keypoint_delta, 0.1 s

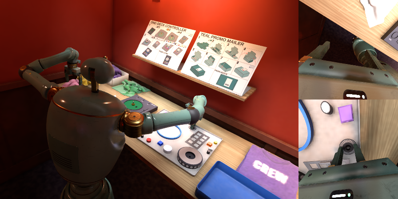R 407 806 1102, 0 100 0, 57 0 82, 33. L -480 627 1255, -1 100 0, 91 1 -42, 110. Base. Camera 826, 5 49 87, 99 -11 0

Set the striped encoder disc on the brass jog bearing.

R500500500519499528482499474 L500500500 B500500500
